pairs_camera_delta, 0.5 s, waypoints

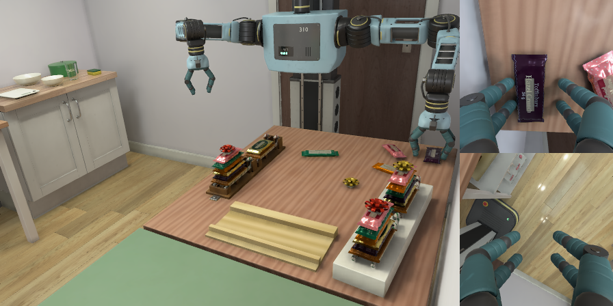R -112 -248 1481, 9 91 41, -99 13 -7, 44, tips 19 -30 131, 19 31 132, -19 29 131, -19 -29 131. L 615 -4 1175, 9 91 41, -87 -13 48, 60, tips 18 38 131, 19 -38 131, -19 -38 131, -19 38 131. Base. Camera 544, -8 -91 -41

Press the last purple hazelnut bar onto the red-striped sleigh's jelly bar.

R: position x=+0 y=+0 z=+0 rotation rx=+0.0 ry=+0.0 rz=+0.0 grip=-1 thumb thumb_x=+0 thumb_y=+0 thumb_z=+0 index index_x=+0 index_y=+0 index_z=+0 middle middle_x=+0 middle_y=+0 middle_z=+0 ring ring_x=+0 ring_y=+0 ring_z=+0 | L: position x=-6 y=-1 z=+3 grip=-5 thumb thumb_x=+0 thumb_y=-2 thumb_z=+0 index index_x=+0 index_y=+4 index_z=+0 middle middle_x=+0 middle_y=+4 middle_z=+0 ring ring_x=+0 ring_y=-2 ring_z=+0 | base forward=+0 left=+0 turn_left=+0.0
